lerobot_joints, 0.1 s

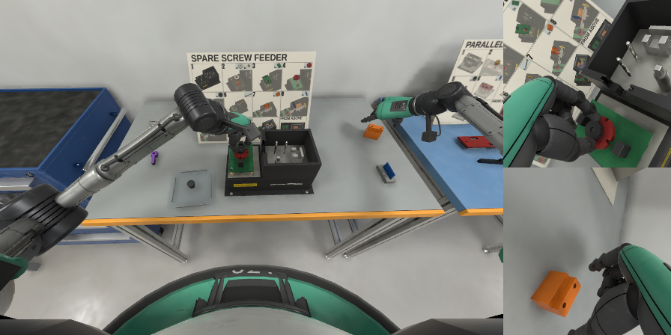R joints 55 54 -49 52 97 -51 -99, 624 -478 970, 47 -32 -82, 40 91 -12, 63, tips 15 -7 124, 15 100 126, 6 43 74, -10 40 66, -21 39 59. L joints 43 34 -51 119 36 -82 33, 442 32 1030, 2 0 -100, -88 48 -1, 4, tips 6 -33 125, 27 -60 126, 6 -44 73, -10 -42 64, -21 -40 58. Torso joints 365. Base. Head 0 52. Camera 86 0 1414, 60 0 -80, 0 -100 0
{"right_j1.pos": 55.0, "right_j2.pos": 53.5, "right_j3.pos": -49.0, "right_j4.pos": 52.2, "right_j5.pos": 96.6, "right_j6.pos": -50.8, "right_j7.pos": -99.3, "right_grip.pos": 66, "right_thumb_x.pos": 15.2, "right_thumb_y.pos": -6.8, "right_thumb_z.pos": 124.3, "right_index_x.pos": 15.1, "right_index_y.pos": 99.9, "right_index_z.pos": 125.6, "right_middle_x.pos": 6.1, "right_middle_y.pos": 43.4, "right_middle_z.pos": 74.3, "right_ring_x.pos": -9.9, "right_ring_y.pos": 40.4, "right_ring_z.pos": 65.8, "right_little_x.pos": -21.0, "right_little_y.pos": 39.2, "right_little_z.pos": 59.3, "left_j1.pos": 43.1, "left_j2.pos": 33.6, "left_j3.pos": -50.7, "left_j4.pos": 119.3, "left_j5.pos": 35.7, "left_j6.pos": -81.8, "left_j7.pos": 32.9, "left_grip.pos": 4, "left_thumb_x.pos": 6.2, "left_thumb_y.pos": -33.1, "left_thumb_z.pos": 125.2, "left_index_x.pos": 26.6, "left_index_y.pos": -59.9, "left_index_z.pos": 126.3, "left_middle_x.pos": 6.2, "left_middle_y.pos": -43.7, "left_middle_z.pos": 72.6, "left_ring_x.pos": -9.9, "left_ring_y.pos": -41.6, "left_ring_z.pos": 64.5, "left_little_x.pos": -21.5, "left_little_y.pos": -40.3, "left_little_z.pos": 58.2, "t1.pos": 365.1, "forward.pos": 0.0, "left.pos": 0.0, "turn_left.pos": 0.0, "pan.pos": -0.1, "tilt.pos": 52.0}

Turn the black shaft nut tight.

{"right_j1.pos": 55.0, "right_j2.pos": 53.5, "right_j3.pos": -49.0, "right_j4.pos": 52.2, "right_j5.pos": 96.6, "right_j6.pos": -50.8, "right_j7.pos": -99.3, "right_grip.pos": 66, "right_thumb_x.pos": 15.4, "right_thumb_y.pos": -6.9, "right_thumb_z.pos": 124.2, "right_index_x.pos": 15.1, "right_index_y.pos": 99.3, "right_index_z.pos": 125.6, "right_middle_x.pos": 6.1, "right_middle_y.pos": 43.3, "right_middle_z.pos": 74.3, "right_ring_x.pos": -10.0, "right_ring_y.pos": 40.3, "right_ring_z.pos": 65.4, "right_little_x.pos": -21.4, "right_little_y.pos": 39.1, "right_little_z.pos": 58.8, "left_j1.pos": 43.0, "left_j2.pos": 33.7, "left_j3.pos": -50.7, "left_j4.pos": 119.3, "left_j5.pos": 35.8, "left_j6.pos": -81.7, "left_j7.pos": 32.7, "left_grip.pos": 0, "left_thumb_x.pos": -0.8, "left_thumb_y.pos": -34.1, "left_thumb_z.pos": 124.2, "left_index_x.pos": 29.7, "left_index_y.pos": -57.9, "left_index_z.pos": 125.3, "left_middle_x.pos": 6.2, "left_middle_y.pos": -43.7, "left_middle_z.pos": 72.2, "left_ring_x.pos": -9.9, "left_ring_y.pos": -41.6, "left_ring_z.pos": 63.8, "left_little_x.pos": -21.2, "left_little_y.pos": -40.3, "left_little_z.pos": 57.8, "t1.pos": 365.0, "forward.pos": 0.0, "left.pos": 0.0, "turn_left.pos": 0.0, "pan.pos": -0.1, "tilt.pos": 52.0}
